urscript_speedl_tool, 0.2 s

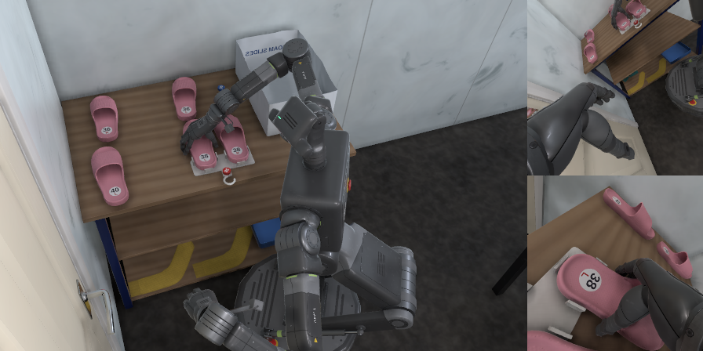R -159 1470 1315, 0 100 0, -95 0 -32, 96, tips 15 -12 123, 21 106 124, 4 106 125, -13 107 122, -28 103 103. L -71 1272 562, 1 100 -2, 39 -2 -92, 96, tips 15 11 123, 21 -105 125, 4 -104 125, -13 -105 121, -28 -103 103. Base. Camera 1487, 4 78 63, 100 -5 0

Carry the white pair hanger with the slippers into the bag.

speedl(in_tool([0.000, 0.000, 0.000, 0.00, 0.00, 0.00]), a=5) # right
rq_move(0) # right
set_thumb([0.000, 0.000, 0.000]) # right
set_index([0.000, 0.000, 0.000]) # right
set_middle([0.000, 0.000, 0.000]) # right
set_ring([0.000, 0.000, 0.000]) # right
set_little([-0.006, 0.005, -0.007]) # right
speedl(in_tool([0.000, 0.000, 0.000, 0.00, 0.00, 0.00]), a=5) # left
rq_move(0) # left
set_thumb([0.000, 0.000, 0.000]) # left
set_index([0.000, 0.000, 0.000]) # left
set_middle([0.000, 0.000, 0.000]) # left
set_ring([0.000, 0.000, 0.000]) # left
set_little([0.000, 0.000, 0.000]) # left
set_base([0.000, 0.000, 0.00])
